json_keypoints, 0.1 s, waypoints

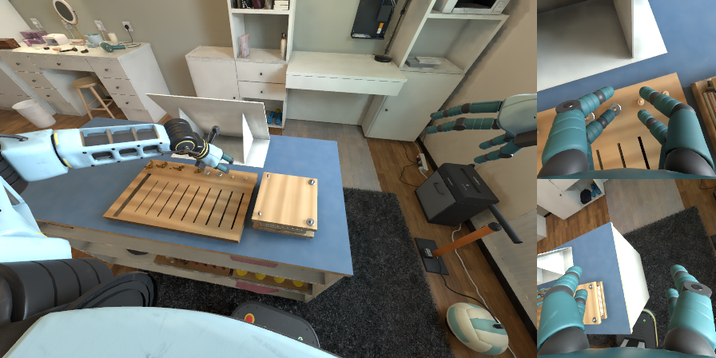R 554 -283 1092, 51 27 -82, -7 -93 -35, 112, tips 19 -66 131, 19 66 131, -19 66 131, -19 -66 131. L 521 317 867, 48 -9 -87, -18 -98 1, 32, tips 18 24 131, 19 -24 131, -19 -24 131, -19 24 131. Base. Head 17 50. Camera 127 23 1330, 62 19 -76, 29 -96 0
{"right": {"points": [492.8, -315.6, 1189.8, 558.4, -221.4, 1115.2, 549.7, -344.3, 1068.6], "thumb": [18.6, -66.0, 130.9], "index": [18.6, 65.7, 130.9], "middle": [-18.6, 65.5, 130.9], "ring": [-18.6, -65.6, 130.9]}, "left": {"points": [463.0, 328.2, 971.2, 516.3, 291.3, 867.0, 525.6, 342.4, 866.5], "thumb": [18.4, 24.2, 131.0], "index": [18.6, -24.0, 130.9], "middle": [-18.6, -24.1, 130.9], "ring": [-18.6, 24.1, 130.9]}, "base": [0.0, 0.0, 0.000], "head": [0.295, 0.866]}

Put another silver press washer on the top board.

{"right": {"points": [492.5, -317.4, 1188.7, 558.8, -222.8, 1115.4, 549.4, -345.0, 1067.4], "thumb": [18.6, -65.3, 131.4], "index": [18.6, 65.5, 131.4], "middle": [-18.6, 65.4, 131.4], "ring": [-18.6, -65.4, 131.4]}, "left": {"points": [468.6, 342.7, 961.7, 525.6, 310.1, 858.0, 531.3, 361.2, 857.8], "index": [18.6, -23.7, 130.9], "middle": [-18.6, -24.7, 131.2], "ring": [-18.6, 24.8, 131.3]}, "base": [-0.3, 0.3, 0.000], "head": [0.291, 0.866]}
